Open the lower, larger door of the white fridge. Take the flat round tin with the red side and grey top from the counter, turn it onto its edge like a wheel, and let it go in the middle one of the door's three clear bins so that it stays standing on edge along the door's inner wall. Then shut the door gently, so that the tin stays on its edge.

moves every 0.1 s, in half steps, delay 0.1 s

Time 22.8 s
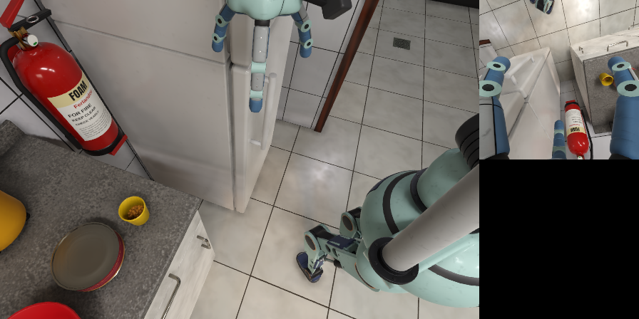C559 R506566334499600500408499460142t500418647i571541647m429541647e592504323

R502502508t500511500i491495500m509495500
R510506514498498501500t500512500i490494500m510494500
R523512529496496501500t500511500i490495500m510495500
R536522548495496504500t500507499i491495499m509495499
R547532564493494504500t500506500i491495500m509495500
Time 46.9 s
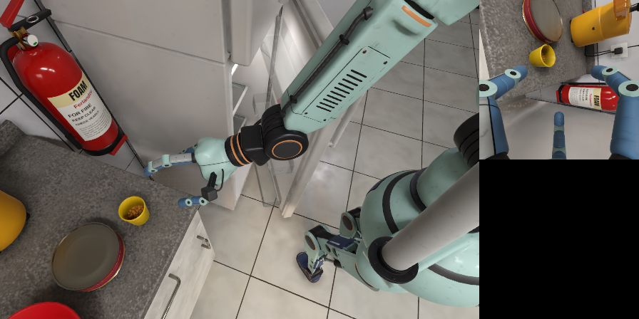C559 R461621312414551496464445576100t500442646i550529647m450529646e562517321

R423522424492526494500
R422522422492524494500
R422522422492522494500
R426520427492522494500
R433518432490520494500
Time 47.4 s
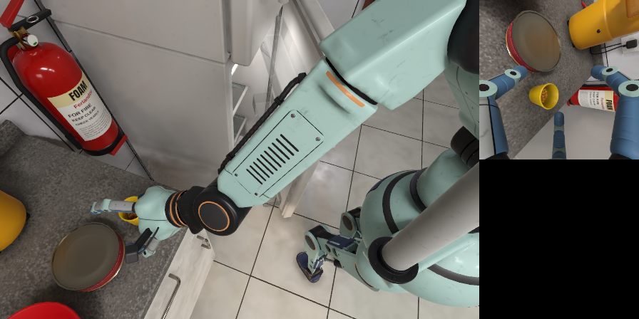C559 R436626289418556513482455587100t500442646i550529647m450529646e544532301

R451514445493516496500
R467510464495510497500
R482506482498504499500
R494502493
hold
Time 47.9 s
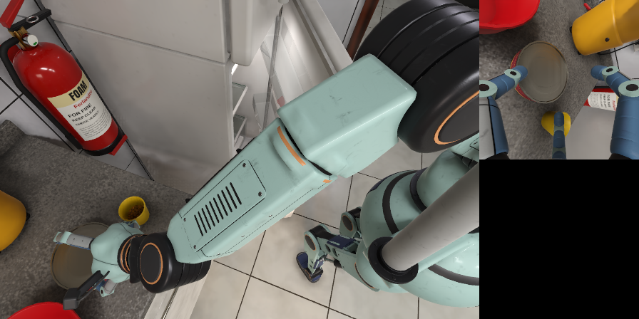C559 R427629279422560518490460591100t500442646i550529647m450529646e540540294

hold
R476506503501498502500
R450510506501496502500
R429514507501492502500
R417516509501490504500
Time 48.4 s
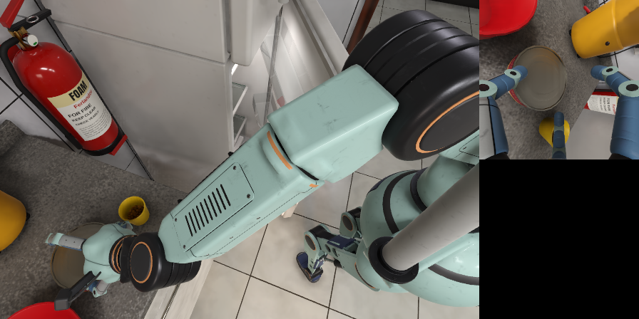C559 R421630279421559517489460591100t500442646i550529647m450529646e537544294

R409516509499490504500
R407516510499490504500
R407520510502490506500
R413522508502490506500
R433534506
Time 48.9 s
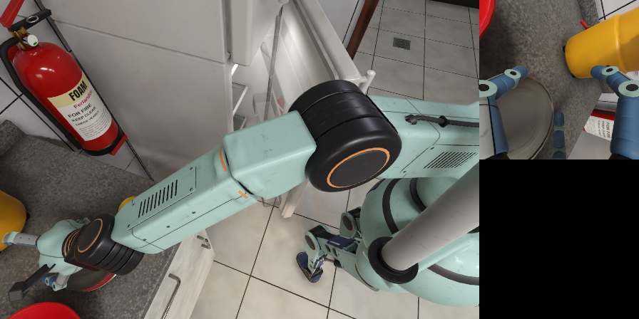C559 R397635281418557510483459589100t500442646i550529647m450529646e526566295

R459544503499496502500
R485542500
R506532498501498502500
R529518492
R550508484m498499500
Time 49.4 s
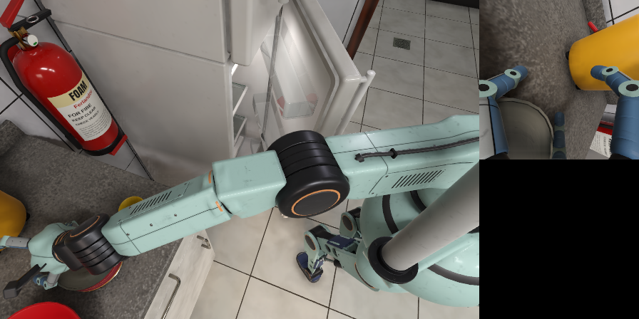C559 R389644282417555507480458589099t500442646i550529647m452531646e522581295

R562508476500496500500m497497500
R565506473500494500500m496497500
R568506477498494501500m496496500
R571506478498492501500t500499500m496496500
R571506480500490500500m496496500
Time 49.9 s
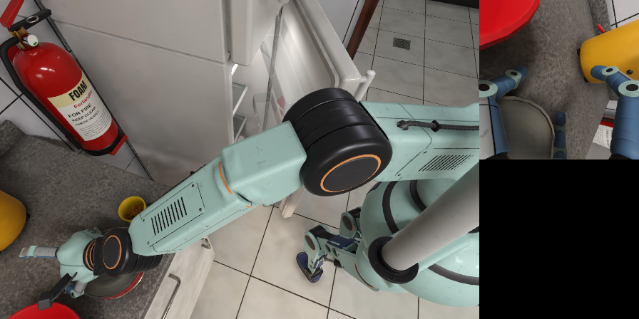C559 R406644276417555503476458588100t500442647i550529647m451531647e528561295

R572506484500488500500m496495500
R566504490498488501500
R561504495498488501500m496496500
R545506498498492501500
R529506500498494501500m497496500
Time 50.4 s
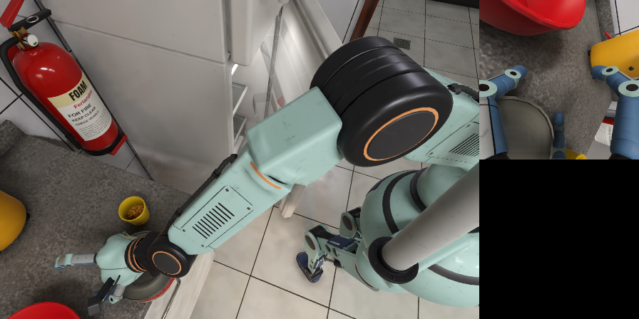C559 R423644273417555495467458584101t500441646i550529647m449529647e533549298

R516506500t500501500
hold
hold
R498486501
R496466501500498500500
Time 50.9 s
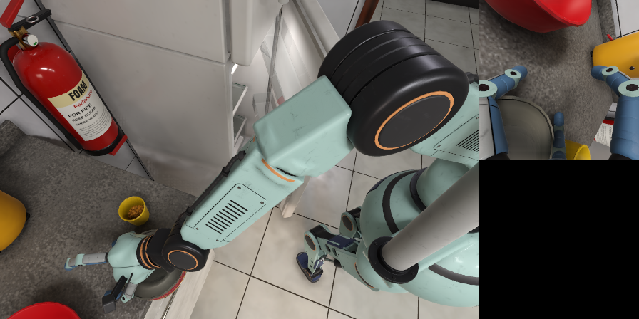C559 R425644273417555493465458584101t500442646i550529647m449529647e534547298

R511452501504494505500m500499500
R532452503509490510500m502503500
R560466508516488514500
R584482510521484517500m502503500
R594490509522484519500m501501500
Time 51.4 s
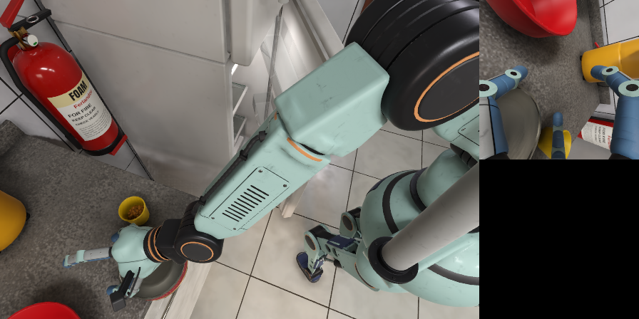C559 R432634274414551491462450578100t500442646i550529647m449528647e540538300

R596492510522484519500
R597492512524484518500
R593492511524484518500
R588494511524484520500
R577500509524486520500
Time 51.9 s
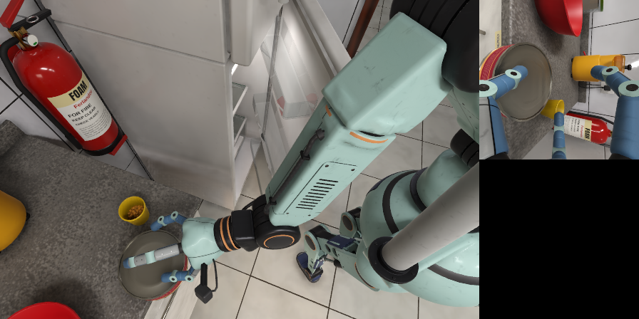C559 R458631277408538487462428558100t500442646i550529647m449529647e547529303

R556506507527490522500
R537514506527494522500
R528518505527494522500
R526520503527494522500
R521526500527496523500
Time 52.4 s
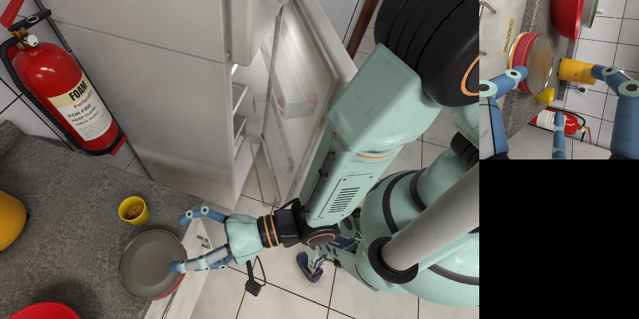C559 R473633279403521485475409532100t500442646i550529647m449529647e541536300

R512536499527498522500
R503550495529500521500
R498558494529502521500
R496554493524504518500
R496542495518504514500
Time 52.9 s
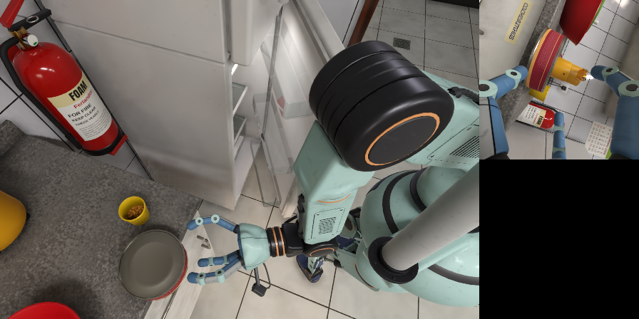C559 R475643278401506488493401509100t500442646i550529647m449529647e531554295

R499522498
R500508500502500501500
hold
hold
R481500497t500505500i496497500m504498500
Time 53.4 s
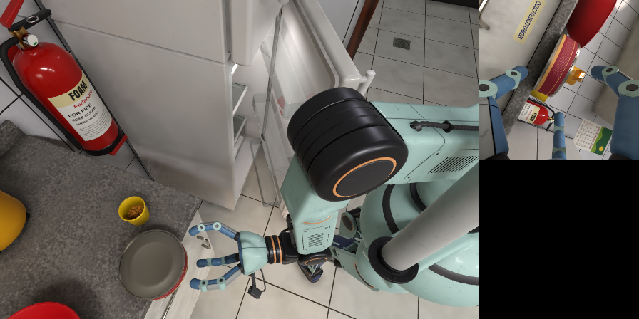C559 R475649278401501490499400500100t500442646i550529647m449529647e528563292

R463502496
R457502495i495497500m504498500
R459500495i495498500m504498500
R470500496t500501500i495498500m504498500
R481500497t500501500i495498500m504498500
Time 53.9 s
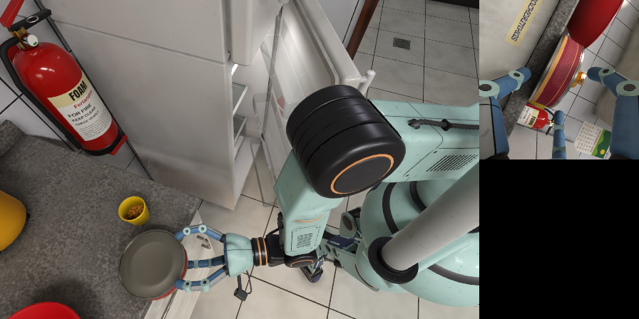C559 R465649277401501490499400500089t500447646i545526646m454527647e527563293

R489500499t500497500i496497500m504498500
Ri496497500m504497500
Ri496497500m504497500
Ri496498500m504497500
Ri496498500m504498500
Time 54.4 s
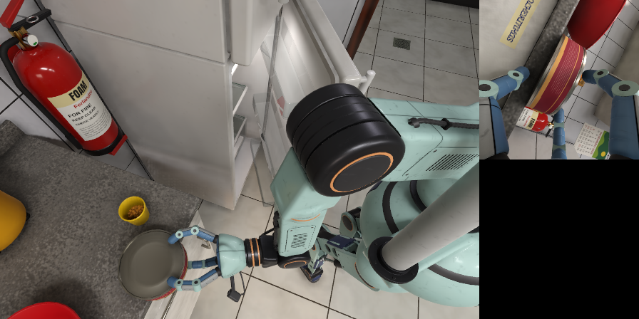C559 R463649276401501490499400500081t500444646i538522647m460523647e527563294

Ri496498500m505498500
Ri496498500m505498500
Ri496498500m505497500
Ri496498500m504497500
Ri496497500m505497500
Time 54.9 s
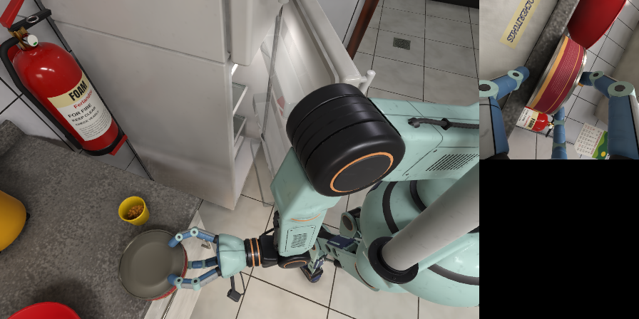C559 R463649276401501490499400500072t500444646i533519647m466519647e527563294

Ri496497500m505497500
Ri496497500m505497500
Ri496498500m505497500
Ri495498500m505497500
Ri495497500m505497500
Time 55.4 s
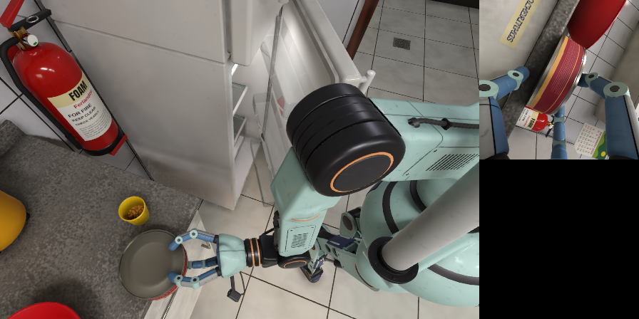C559 R463649276401501490499400500064t500444646i528516647m473516647e527563294

Ri495497500m505497500
Ri495497499m502498499
Ri495496499m500499499
Ri495496499m500499499
hold
Rt500501500i499498500
Rt500511500i489492495m511492496
Rt500525497i475484485m526484486
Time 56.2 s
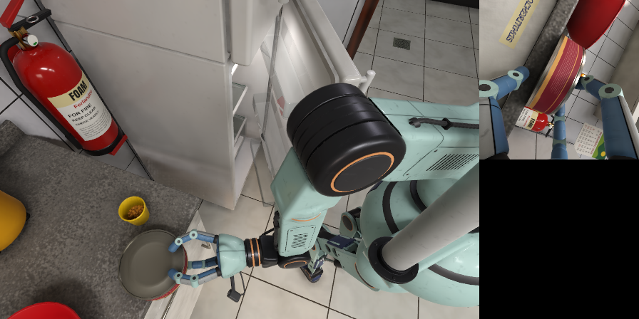C559 R463649276401501490499400500059t500445646i523515647m475516647e527563294

Rt500537491i463477471m537477473
Rt500532489i467478471m534478472
Rt500537485i475478478m524478479
Ri476477479m522478481
Ri477476479m522477481
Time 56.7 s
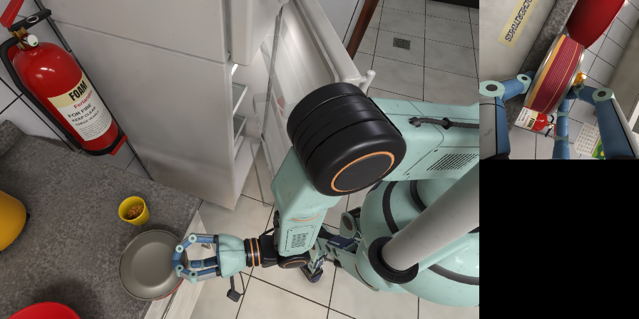C559 R463648276401500490500400500028t500458646i505510640m494511640e527563294

Ri477474476m527477474
hold
Rt500534487i474476472
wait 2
R504490499
R506474500
R513450501502500499500
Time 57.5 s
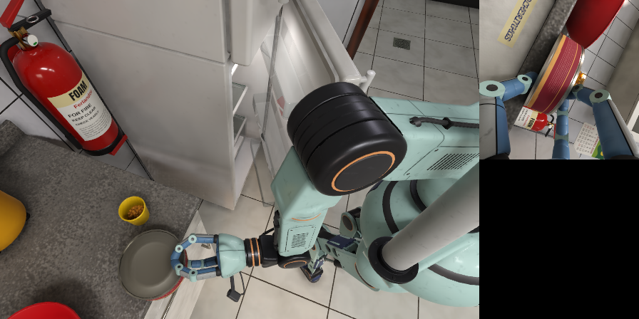C559 R464648276401501490499400500027t500459645i503510642m493510642e528562294

R520430505504502499500
R528414519509506495500
R534408540512508490500
R534420563515512485500
R534436584518518482500
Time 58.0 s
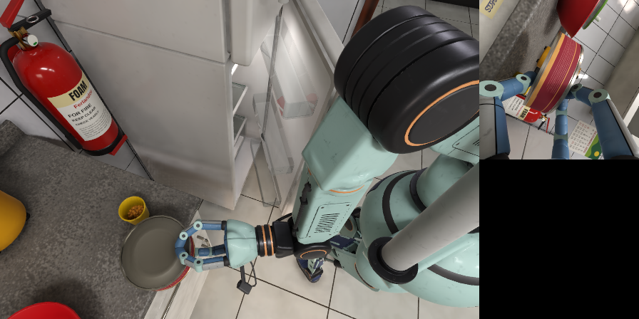C559 R470630281401508493492400494026t500457645i503509641m493509642e539540297

R530456593519520478500
R528472592518520476500
R527482590518522476500
R526490586518522476500
R529500581518522474500
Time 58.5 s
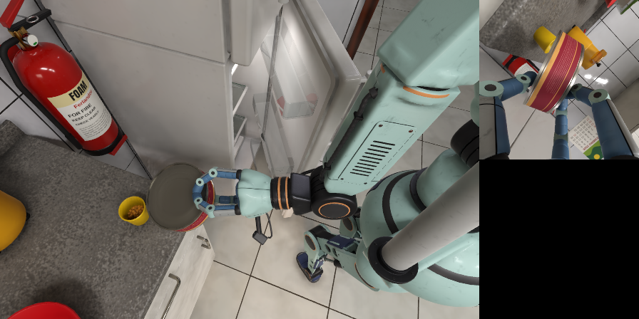C559 R479620305406530514468407481026t500457645i503509642m493509642e559519310

R533508580516522475500
R536516575516522475500
R540526574515522473500
R542540569515520471500
R546552566516518468500
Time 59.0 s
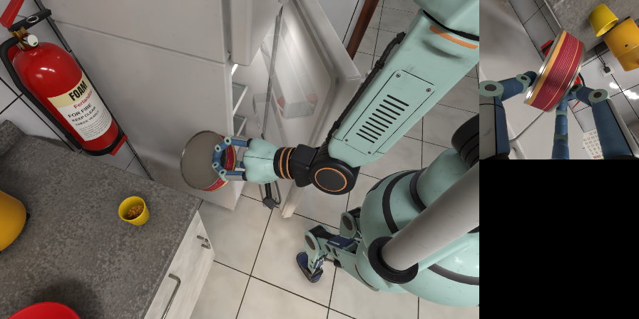C559 R488624327421549536442422478026t500457645i503509642m493509642e567513316

R548564561514516467500
R550574559514514467500
R549578555514514469500
R546582553512512470500
R542582555512510470500
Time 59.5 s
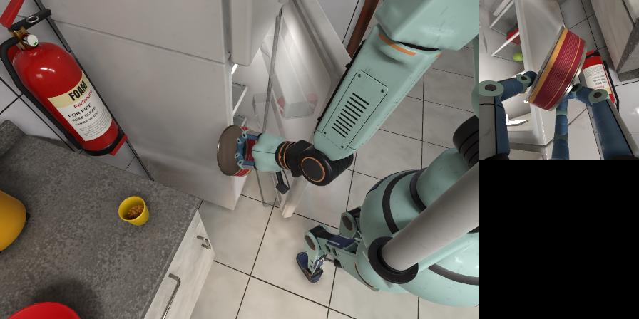C559 R502643345444564553418446479026t500457645i503509642m493509642e558520320

R539584556513510471500
R531582558511510474500
R528582561511508474500
R525584566512506476500
R523582566511506478500
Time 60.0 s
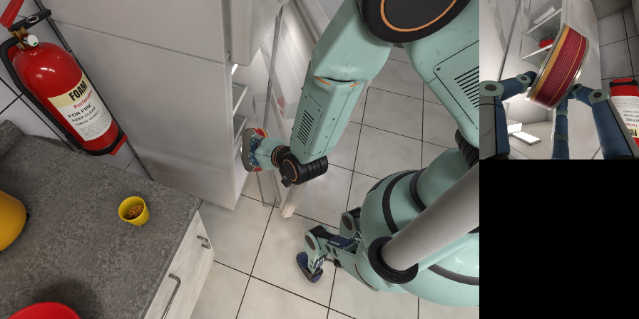C559 R512667361468570563406472483026t500457645i503509642m493509642e542537328

R521578569511504478500
R520574571511502480500
R524574576511502480500
R526570576510502483500
R531560572507502488500
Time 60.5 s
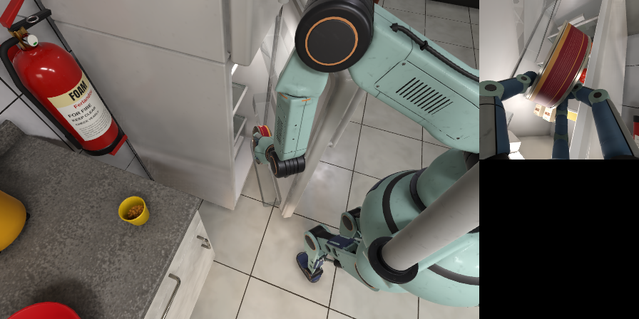C559 R518689381484569570401493485026t500457645i503509642m493509642e533560343

R536548569506502490500
R540532559
R541516549503500497500
R532506533
R518502520
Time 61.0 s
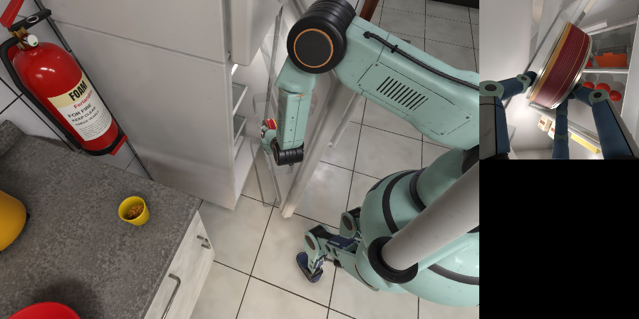C559 R528701399490568573401501486026t500457645i503509641m493509642e536572359

R508500508
hold
hold
hold
R508512498
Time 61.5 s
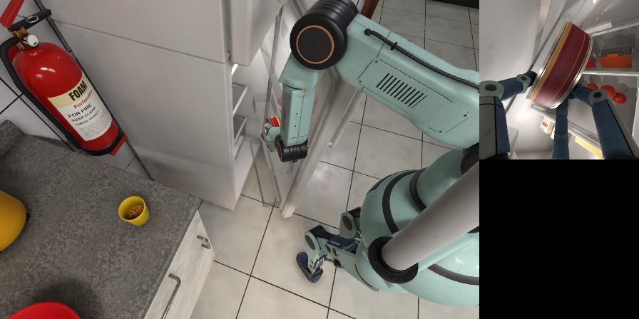C559 R530702402490567573401501486026t500457645i503509641m493509642e538573362

R515528496
R517542495502498499500
R513548494
R509550495501500498500
R503550497
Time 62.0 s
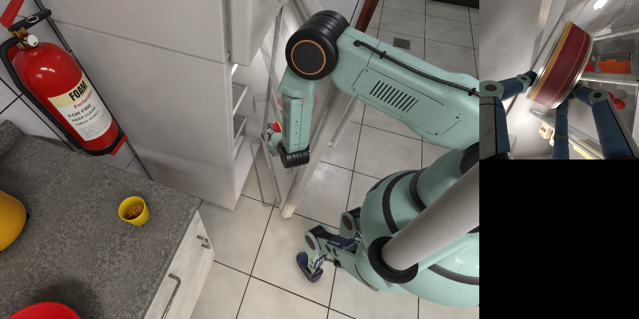C559 R533712401490567573401502485026t500457645i503509641m493509642e537586364

R502546499502500499500
R502538499
R501524498
R499514498
R499510498
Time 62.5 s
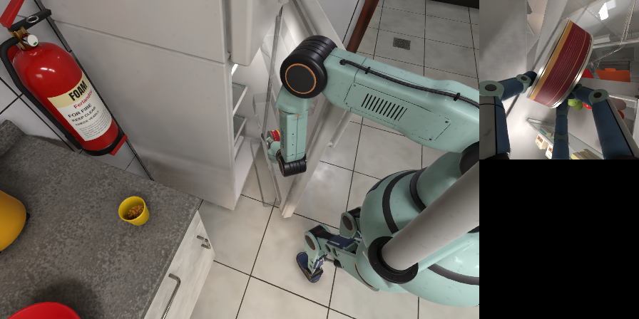C559 R534723401490567574401502485026t500457645i503509641m493509642e536596364

R499508498
hold
hold
hold
R500498500
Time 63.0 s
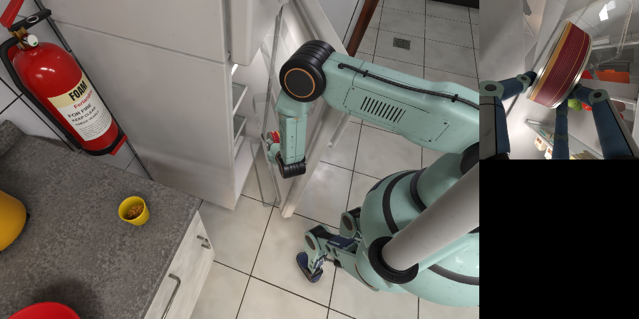C559 R534724401490567574401502485026t500457645i503509641m493509642e536597364

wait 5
Ri476478473m526479473
hold
Rt500534488i477480474m524481475
R500500500500500500500t500517496i490489490m511489490
R500502500t500499500i503500500m497500500
Rt500498500i506501501m494501501
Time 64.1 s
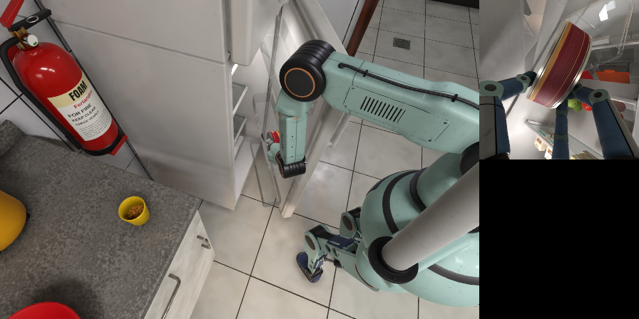C559 R534725401490567574401502485028t500456645i504509641m493509642e536597364

Rt500496500i507502501m492502501
Rt500490500i522509503m479509503
Rt500476500i542519504m465517504
Rt500480501i536516504m468515504
Rt500492500m478510501
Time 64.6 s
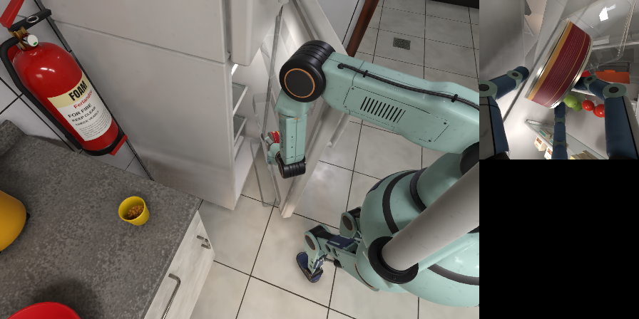C559 R534725401490567574401502485076t500438646i532521646m467520646e536597364

Rt500505501i509503500
Rt500510501i506502500
Rt500510500i507502500m499501500
R500500500t500508500
Ri508503500
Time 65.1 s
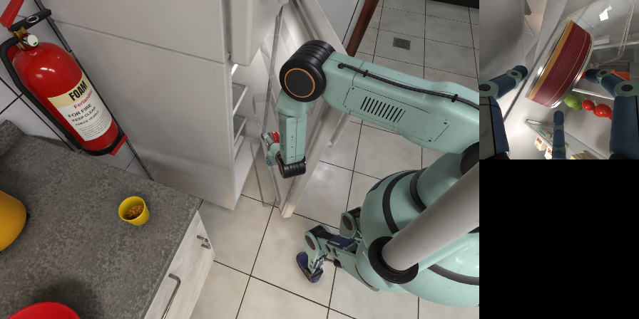C559 R534724401490567574401502485091t500444647i543525647m452527647e536597364

R500500500t500502500i508503500m501500500
R502492491
R504480476i508503500
R506466463i503501500
R508458454i498499500
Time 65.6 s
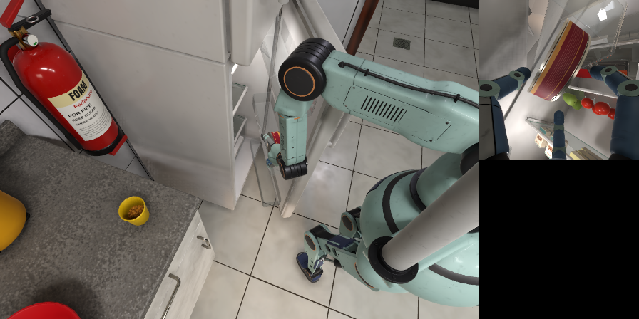C559 R534720396490567574401502485094t500446647i550528647m453527647e534593361

R509452450i496499500
R508454448
R507460452
R506466461
R506476476
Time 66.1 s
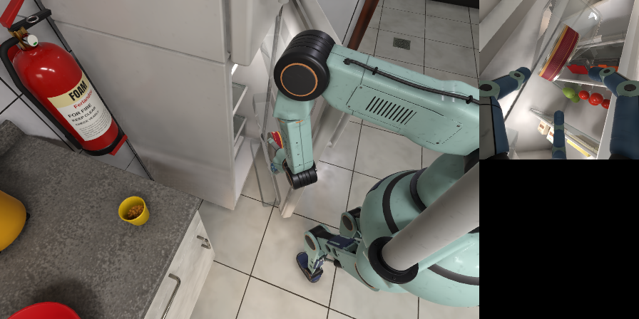C559 R537708383490567574401502485092t500447647i547527647m453527647e529582350

R502490491
hold
hold
R499498496i499499500m501500500
R495484483t500511500i490494500m511494500
R486464466498498501500
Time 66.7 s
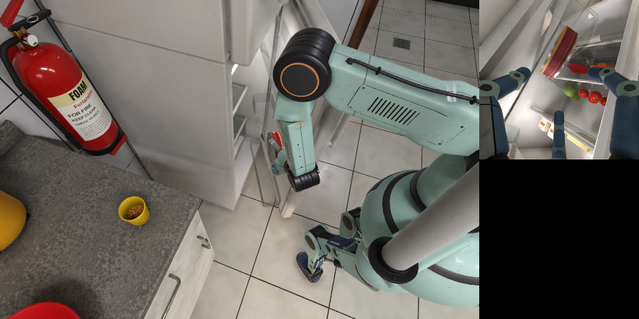C559 R537707382490567574401502485092t500447647i547527647m453527647e529581349

R474442458491492505500t500502500i499499500m501499500
R463424456484486509500t500510499i487492498m513493498
R457414464480482510500t500503500i497498500m502499500
R455410471477478513500t500514497i483490496m518490496
R458412476475476513500t500498500i502502500m498501500
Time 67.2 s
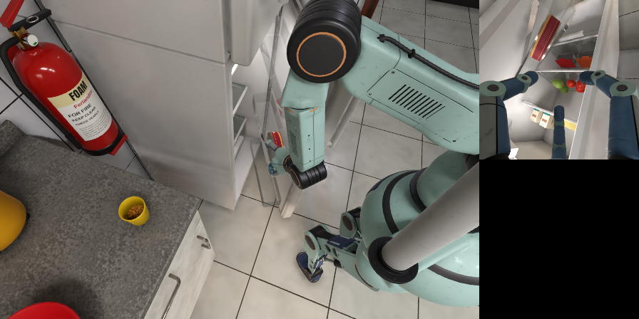C559 R527688370477575563404493474063t500460646i534519646m466520646e536552341

R460412482475476513500i504502501m496502501
R463412487475476515500
R464412491477474515500i504502501m496502501
R467408493478472517500
R471404494480472516500
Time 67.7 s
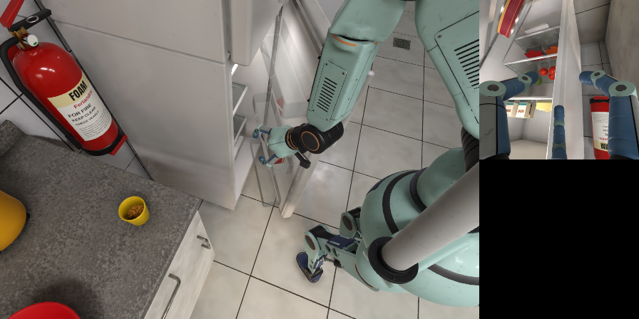C559 R516663365455581537415473456067t500458646i536521647m464521647e560525343

R477398494482472516500
R484394496485472515500
R495398497491474513500
R504404499495476512500
R513400501499476511500
